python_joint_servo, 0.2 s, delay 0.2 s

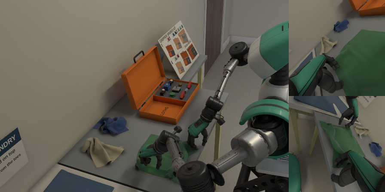R joints 93 48 -117 130 43 -51 59, 348 -60 819, -11 -9 -99, 75 64 -15, 26, tips 15 26 125, 24 68 126, 7 67 125, -10 40 66, -22 39 60. L joints 79 59 -95 115 40 -55 63, 495 164 840, -1 -1 -100, -98 18 1, 42, tips 15 -19 124, 24 -75 126, 6 -75 125, -10 -40 66, -21 -39 60. Torso joints 258. Base. Camera 9 1129 1838, 39 -76 -51, -90 -43 -6
right.servo_j([1.626, 0.843, -2.042, 2.272, 0.742, -0.899, 1.031])
right.gripper.move(0.026)
right.move_thumb(0.015, 0.026, 0.125)
right.move_index(0.024, 0.068, 0.126)
right.move_middle(0.007, 0.067, 0.125)
right.move_ring(-0.010, 0.040, 0.066)
right.move_little(-0.022, 0.039, 0.060)
left.servo_j([1.371, 1.026, -1.650, 2.014, 0.696, -0.957, 1.103])
left.gripper.move(0.042)
left.move_thumb(0.015, -0.019, 0.124)
left.move_index(0.024, -0.075, 0.126)
left.move_middle(0.006, -0.075, 0.125)
left.move_ring(-0.010, -0.040, 0.066)
left.move_little(-0.021, -0.039, 0.060)
torso.move(0.258)
base.move(0.000, 0.000, 0.000)

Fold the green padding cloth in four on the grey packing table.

right.servo_j([1.635, 0.925, -2.065, 2.310, 0.736, -0.880, 0.987])
right.move_thumb(0.014, 0.026, 0.125)
right.move_ring(-0.010, 0.040, 0.065)
right.move_little(-0.021, 0.039, 0.060)
left.gripper.move(0.041)
left.move_thumb(0.015, -0.018, 0.125)
left.move_index(0.023, -0.075, 0.126)
left.move_middle(0.006, -0.075, 0.126)
left.move_ring(-0.010, -0.040, 0.067)
